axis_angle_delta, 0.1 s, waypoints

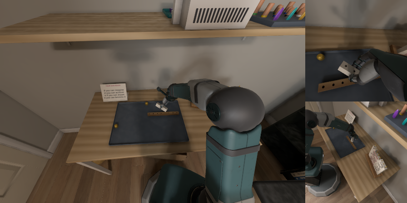R 482 349 830, -34 35 -87, 90 -13 -40, 19, tips 14 28 125, 24 62 126, 7 63 125. Base. Head 26 49. Camera 11 207 1437, 60 28 -75, 43 -90 0

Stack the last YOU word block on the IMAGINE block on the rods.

position: -0.3 -1.8 0.2; rotation: -0.06 0.49 -0.87 19.0; gripper: 0.5; thumb: 0.1 1.2 -0.3; index: -0.1 -0.6 -0.2; middle: -0.1 -0.4 -0.1
base: 0.0 0.0 0.0
